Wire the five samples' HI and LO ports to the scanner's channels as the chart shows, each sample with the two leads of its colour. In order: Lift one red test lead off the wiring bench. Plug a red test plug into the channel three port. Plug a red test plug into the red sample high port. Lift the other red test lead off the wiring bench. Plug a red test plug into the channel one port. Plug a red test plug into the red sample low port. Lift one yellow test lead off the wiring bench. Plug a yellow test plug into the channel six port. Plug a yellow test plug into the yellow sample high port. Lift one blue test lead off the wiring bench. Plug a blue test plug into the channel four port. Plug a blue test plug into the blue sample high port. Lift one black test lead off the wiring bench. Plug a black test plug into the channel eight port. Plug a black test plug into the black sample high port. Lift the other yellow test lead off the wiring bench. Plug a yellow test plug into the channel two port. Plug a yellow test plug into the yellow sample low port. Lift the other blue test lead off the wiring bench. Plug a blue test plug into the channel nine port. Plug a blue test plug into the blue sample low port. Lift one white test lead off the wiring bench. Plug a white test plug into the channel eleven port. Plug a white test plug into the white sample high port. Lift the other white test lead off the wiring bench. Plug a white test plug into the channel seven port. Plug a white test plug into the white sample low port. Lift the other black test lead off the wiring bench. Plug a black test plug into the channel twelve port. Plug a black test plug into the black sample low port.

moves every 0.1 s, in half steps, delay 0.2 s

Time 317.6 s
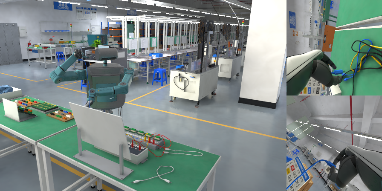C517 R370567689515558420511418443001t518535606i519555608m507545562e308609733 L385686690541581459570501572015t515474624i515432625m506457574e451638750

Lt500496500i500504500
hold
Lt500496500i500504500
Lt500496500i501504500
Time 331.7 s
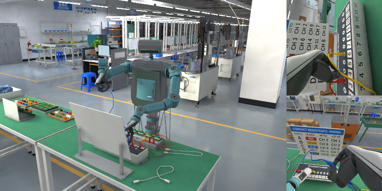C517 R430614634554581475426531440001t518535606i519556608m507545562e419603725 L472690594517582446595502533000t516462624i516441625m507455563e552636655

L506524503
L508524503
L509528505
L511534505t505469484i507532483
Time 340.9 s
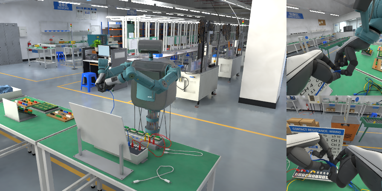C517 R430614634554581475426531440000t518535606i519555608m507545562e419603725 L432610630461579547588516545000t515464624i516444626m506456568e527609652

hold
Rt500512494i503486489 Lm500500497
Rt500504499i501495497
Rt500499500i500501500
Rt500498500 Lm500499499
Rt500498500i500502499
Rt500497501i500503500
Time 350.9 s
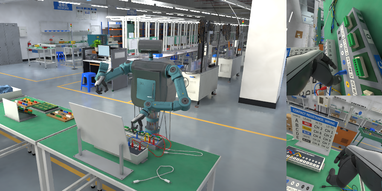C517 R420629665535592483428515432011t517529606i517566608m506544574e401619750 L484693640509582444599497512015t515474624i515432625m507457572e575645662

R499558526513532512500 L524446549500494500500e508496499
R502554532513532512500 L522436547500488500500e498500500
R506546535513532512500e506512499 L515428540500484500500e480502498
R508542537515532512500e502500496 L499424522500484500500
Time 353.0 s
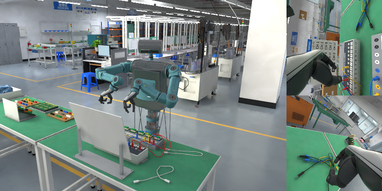C517 R420655684499600499400499508011t517529606i517566608m506544574e403602741 L472652640523582448591500542015t515474624i515432625m507457574e547637656

B522505442
B524505434
B525506430
B526506428
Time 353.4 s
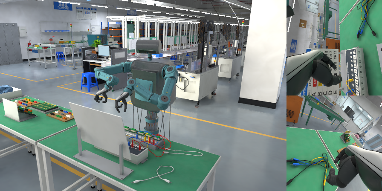C517 R408655692499600499402499522011t517529606i517566608m506544574e399603750 L453652641516582446596500529015t515474624i515432625m507457574e530637646

B526506430
B524506434
B520505442
B516504453
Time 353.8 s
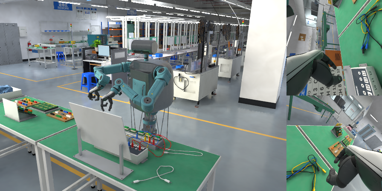C517 R390655707499600500409500542011t517529606i517566608m506544574e394603766 L424652648504582443600500507015t515474624i515432625m507457574e500637636

B512503466
B508502479
hold
hold
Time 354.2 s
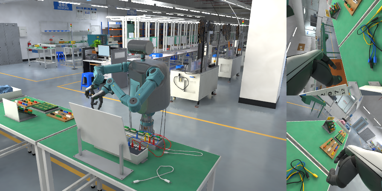C517 R381655719499600500416500555011t517529606i517566608m506544574e394603777 L406652656496582443600500494015t515474624i515432625m507457574e478637633

hold
hold
hold
hold
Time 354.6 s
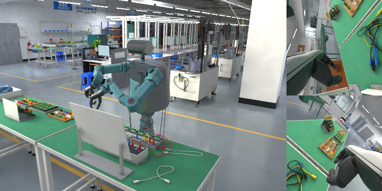C517 R380655721499600500418500557011t517529606i517566608m506544574e393603778 L403652657495582443600500491015t515474624i515432625m507457574e476637633

hold
R483520488e502492486 L502484498
R467544474e504486470 L502472496498500500500
R461566469e505496462 L500478496
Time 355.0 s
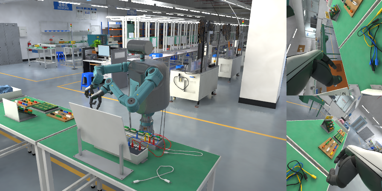C517 R380655721499600500418500557011t517529606i517566608m506544574e393603778 L403652657495582443600500491015t515474624i515432625m507457574e476637633

R465582470e509520463
R480594481e512542471
R497598494
R513600508
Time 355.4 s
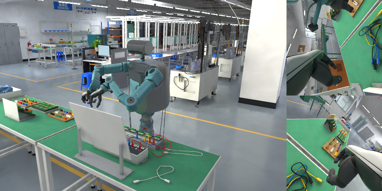C517 R374665716500600500418500557011t517529606i517566608m506544574e395603771 L404649656495582443600500491015t515474624i515432625m507457574e475636632

R526598515
R536594522e512548503
R537590525500500500500e515552508
R528574520e515550506
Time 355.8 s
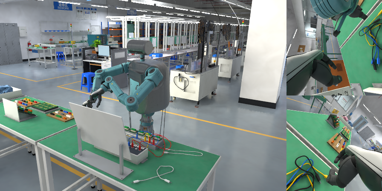C517 R375688715500600500418500557011t517529606i517566608m506544574e397614769 L403649656495582443600500491015t515474624i515432625m507457574e475636632

R517556512
R505530505
hold
hold
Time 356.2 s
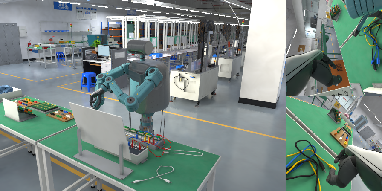C517 R380703719500600500418500557011t517529606i517566608m506544574e400624770 L404649656495582443600500491015t515474624i515432625m507457574e475636632

R502500500
hold
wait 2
R492522487500508500500
R483542478500512500500
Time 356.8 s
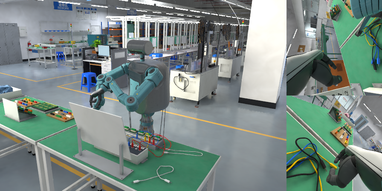C517 R381705720500600500418500557011t517529606i517566608m506544574e401625770 L403649656495582443600500491015t515474624i515432625m507457574e475636632

R488542482500508500500
R495532493
R498522500
R500516500
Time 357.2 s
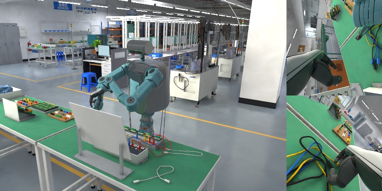C517 R379712716500600500421500561011t517529606i517566608m506544574e405629764 L403649656495582443600500491015t515474624i515432625m507457574e475636632

R500508498
hold
L500500500
hold
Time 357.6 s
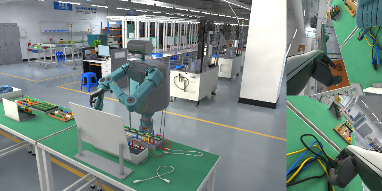C517 R379715716500600500421500561011t517529606i517566608m506544574e406631763 L404648657495582443600500491015t515474624i515432625m507457574e475636632

Ri500499500
hold
hold
Rt501505500i501495500
hold
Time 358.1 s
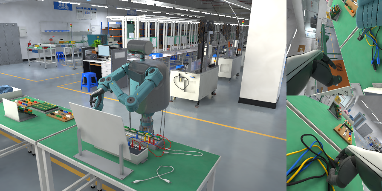C517 R379715716500600500421500561011t517529606i517566608m506544574e406631763 L404648657495582443600500491015t515474624i515432625m507457574e475636632

Rt500504500
Ri500496500
Rt500502500i500496500
Rt500502500i500496500
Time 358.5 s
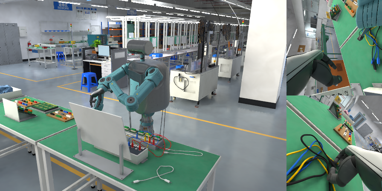C517 R379715716500600500421500561005t518532606i518561607m506544574e406631763 L404648656495582443600500491015t515474624i515432625m507457574e475636632

Rt500503500i500496501
Rt501502498i501497499
R502502500t501503498i501497498m500500498
R502496500t501504498i501496498m500500497
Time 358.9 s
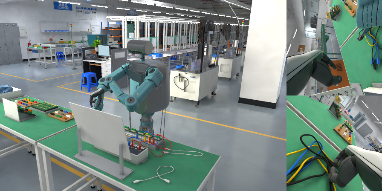C517 R378715716499600500421500561002t517534607i518558608m506544574e406631763 L404648657495582443600500491015t515474624i515432625m507457574e475636632

R500486502t500505498m500500497
R498474502i500495498m500500498
R498458500t500506498m500500498e483472508
R496440502t501507497i501494497e478462513
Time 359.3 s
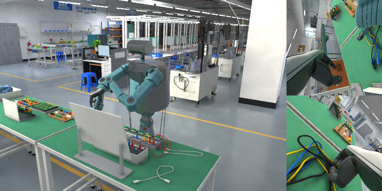C517 R379714716500600500421500561001t518534606i519557607m506544571e405630764 L404648656495582443600500491015t515474624i515432625m507457574e475636632

R490420503500496502500m500500498e471452523
R485404506502484504500t501508496i501493497e468442532
R479394506503474508500e467434538
R475392503503468510500t501509496i501492496m500500499e471430539
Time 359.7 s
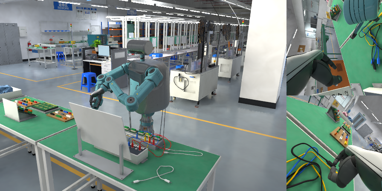C517 R377701716499600500420499560001t517535606i519557607m506544569e401623767 L404648656495582443600500491015t515474624i515432625m507457574e475636632

R476394499503468510500t502510495i502491495e478432536
R475392493501468510500e484434532
R477392487501468512500t502511494i502490494m500500499e486430529
R482394484503468512500
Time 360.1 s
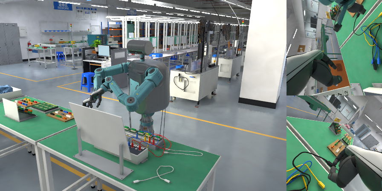C517 R373679717492600500409492542001t517535606i519557608m506544568e395608775 L404648656495582443600500491015t515474624i515432625m507457574e475636632

R487394476503468510500t502512494i502489494m500500499
R490392469501468510500t501513493m500500499
R494394465501468510500i502488493e503438506
R499398462501468510500t502514492m500500499
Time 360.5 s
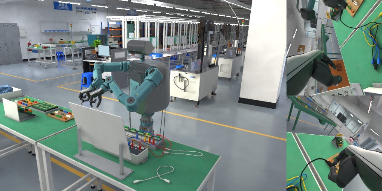C517 R368656714483599498403484519000t518535606i519557608m506544567e393595780 L404649656495582443600500491015t515474624i515432625m507457574e475636632

R503400456501468510500i500487492
R508402453501468512500
R512402449501468512500t503515491i499486491m500501499e511448493
R516402448501466512500e513448492
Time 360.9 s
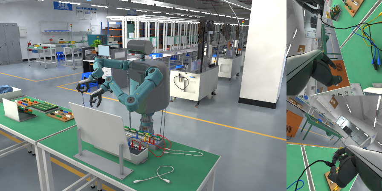C517 R367637707477597495403477499000t517535607i523556608m506544566e394583781 L404648657495582443600500491015t515474624i515432625m507457574e475636632

R516406450501466512500t503516490i501485490m500500499e512454497
R517412456501464512500
R516424466501472510500t503517490i503484489m500500499
R511436477499484506500
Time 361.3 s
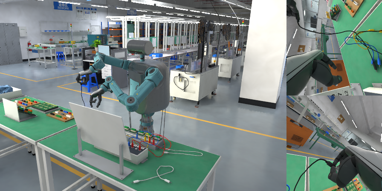C517 R370614694470595489409468473000t517535607i519556608m506545565e396573780 L404648656495582443600500491015t515474624i515432625m507457574e475636632

R506444487497496510500t503518489i502483488m500501499
R504450497489500521500
R506452503484500530500e507482509
R503454504484500532500e506482513
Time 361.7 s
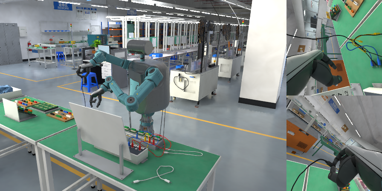C517 R373599689465593485416462461000t517535607i519556608m506545564e398567779 L404648656495582443600500491015t515474624i515432625m507457574e475636632

R504454502484500534500 L495502509
R504452500484500534500t503519488i503483487m500500499 L487506527
R504446502486500533500 L471512541
R504442502486500531500 L448514548
